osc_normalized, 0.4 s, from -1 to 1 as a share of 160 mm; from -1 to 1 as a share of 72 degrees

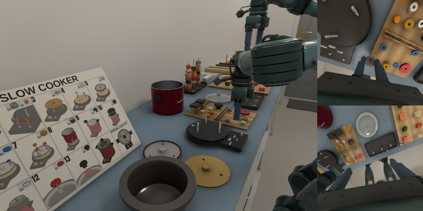R 415 27 286, 0 0 -100, 0 -100 0, 110. L 354 258 58, 0 0 -100, 31 -95 0, 27. Base. Camera 74 949 399, 66 -65 -38, -71 -70 -4

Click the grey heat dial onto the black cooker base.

[0.000, 0.000, 0.000, 0.000, 0.000, 0.000, -1.00, -0.245, 0.478, 0.007, -0.005, 0.002, -0.148, 1.00, 0.000, 0.000, 0.000]
